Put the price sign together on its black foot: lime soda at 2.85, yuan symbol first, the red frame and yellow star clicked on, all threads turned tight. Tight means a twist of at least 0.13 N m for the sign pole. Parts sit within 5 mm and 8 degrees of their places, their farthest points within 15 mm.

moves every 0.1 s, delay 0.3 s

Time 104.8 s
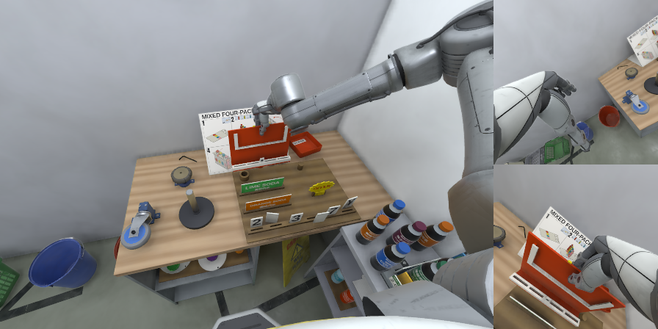C548 R511617398498600500468500595000t517541634i525556636m506555635r489553631e593527339 L352549294500600500520500402104t509510633i525388635m507387635r489387631e346559206 E488548

R454487481500496501500t503541477e463495508
R454487481500496500500t503541477e462495507
R454486482501497501500t503541477e462494505
R454487481501497501500t503541477e460496504
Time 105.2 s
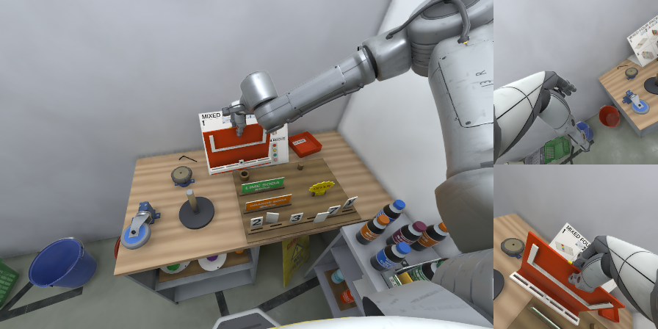C548 R491612390498600500464499593000t517541634i525556636m506555635r489553631e580524343 L352548294500600500520500402104t509510633i525388635m507387635r489387631e347559206 E488548

R454487481500497501500t503541477e459495502
R455487481500497501500t503541477e458495500
R455487481501497500500t503541477e458496498
R457489481500497500500t503541477e459499497
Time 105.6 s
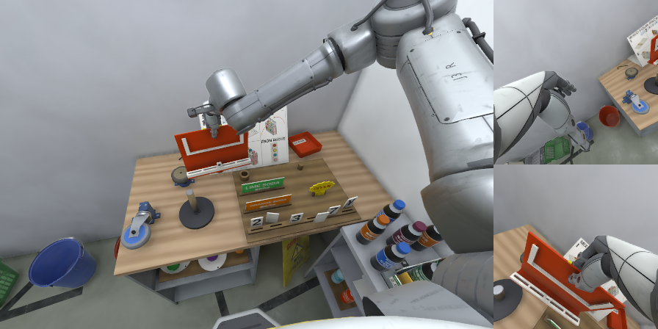C548 R470608383497600501459498591000t517541634i525556636m506555635r489553631e564522345 L352549294500600500520500402104t509510633i525388635m507387635r489387631e347559206 E488548

R462494480500498501500t503541477e463502497
R474502480500498501500t502541477e473505498
R490509483t502541477e485508500
R501510489t502541477
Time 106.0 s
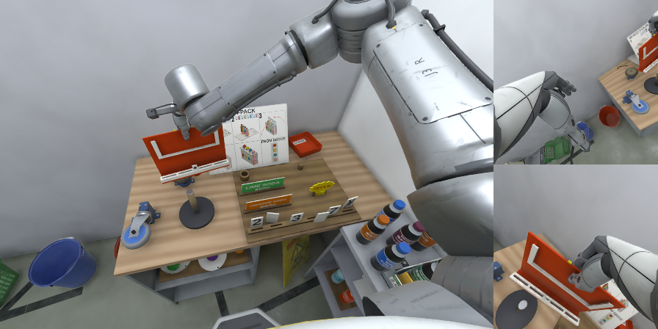C548 R450603375498600500455498589000t517541634i525556636m506555635r489553631e547519345 L352548294500600500520500402104t509510633i525388635m507387635r489387631e347558206 E488548

R504505495t502541477m499491495
R503500499t502541477
Rt502541477
Rt502541477
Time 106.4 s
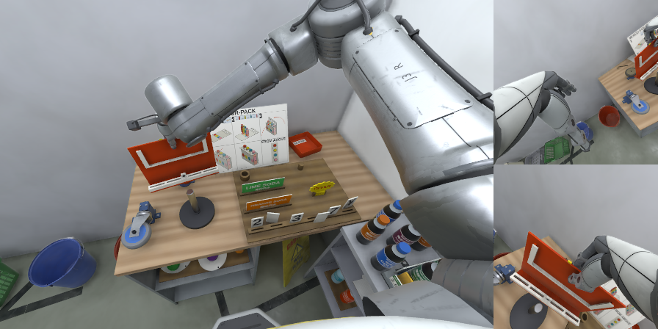C548 R443607369497600501454498589000t517541634i525556636m506555635r489553631e541522344 L353549294500600500520500402104t509510633i525388635m507387635r489387631e347558206 E488548

Rt502541477
Rt502541477
Rt502541477
Rt502541477
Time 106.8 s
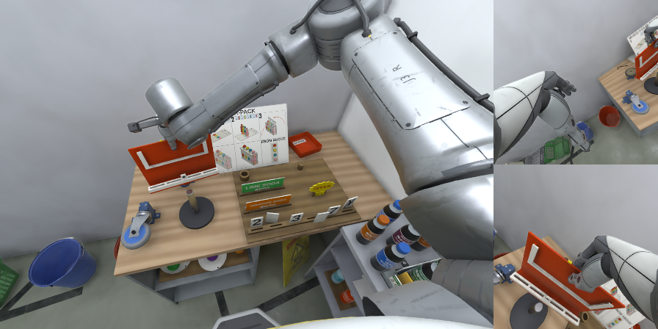C548 R443607369497600500454498589000t517541634i525556636m505555635r489553631e540522344 L352549294500600500520500402104t509510633i525388635m507387635r489387631e347559206 E488548

Rt502541477
Rt502541477
R502498499t501541477
Rt501541477
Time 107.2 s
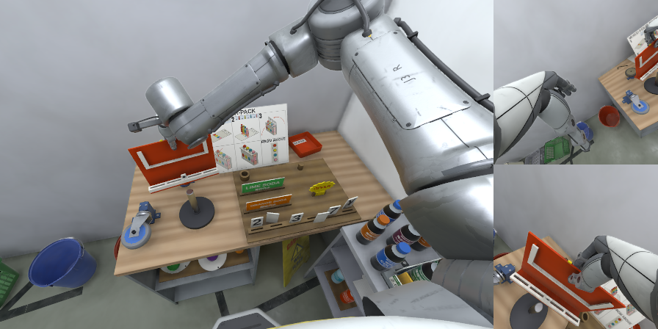C548 R443607369497600500454498589000t517541634i525556636m505555635r489553631e540522344 L352548294500600500520500402104t509510633i525388635m507387635r489387631e347558206 E488548

Rt501541477
R502498499t501541477
Rt501541477
R503498498t501541477
R506499491t501541477
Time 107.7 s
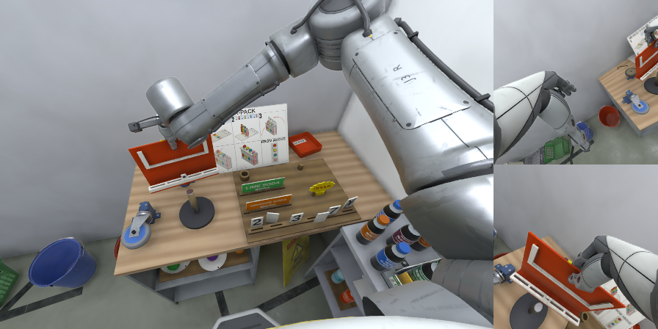C548 R443607369497600500454498589000t517541634i525556636m505555635r489553631e541522345 L352549294500600500520500402104t509510633i525388635m507387635r489387631e347558206 E488548

R509500484501499501500t501541477
R510500480t501541477
R509500481t501541477
R507501485t501541477
R505502489t501541477
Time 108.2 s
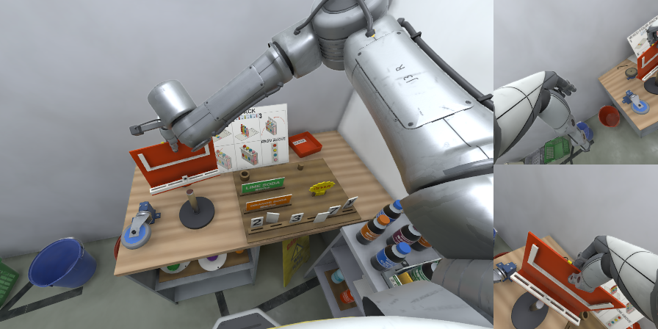C548 R445607366496600501453497588000t517541634i525556636m505555635r489553631e543523345 L352549294500600500520500402104t509510633i525388635m507387635r489387631e347558206 E488548

R503502494t500541477e498501500
R502502497t500541477m500491496e495499499
R502502499t500541477
R502501499t500541477
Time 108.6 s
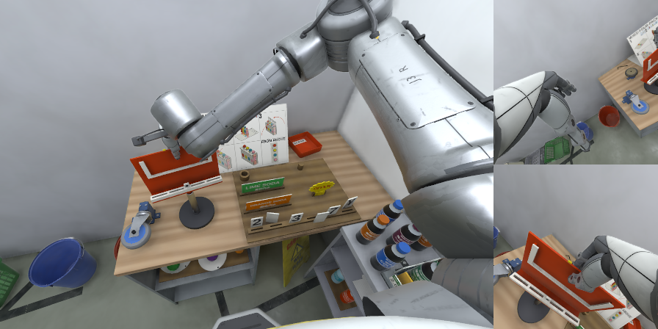C548 R447608360496600502453497588000t517541634i525556636m505555635r489553631e544523345 L352548294500600500520500402104t509510633i525388635m507387635r489387631e347558206 E488548

R502502499t500541477
R502503499t500541477
R502503499t500541477
R502503499t500541477
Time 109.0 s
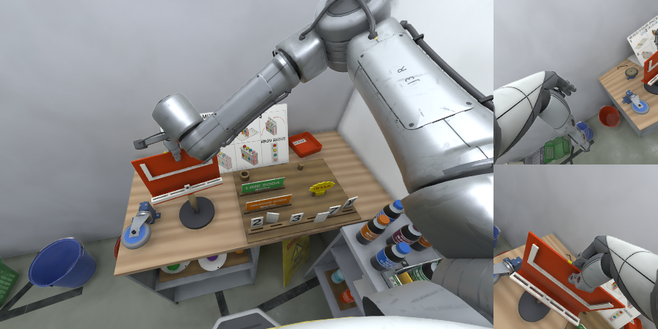C548 R447610359496600501453497588000t517541634i525556636m505555635r489553631e544524345 L352549294500600500520500402104t509510633i525388635m507387635r489387631e347558206 E488548

Rt500541477
R501499499t500541477
Rt500541477
Rt499540477
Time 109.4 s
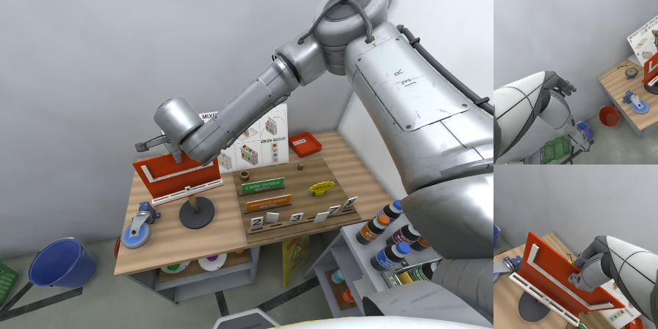C548 R447612359496600501453497588000t517541634i525556636m505555635r489553631e544525346 L352549294500600500520500402104t509510633i525388635m507387635r489387631e347559206 E488548

R502499499t499540477
R502505499t499540477
R502510499t499540477
R502511499t499540477
R501509500t499540477
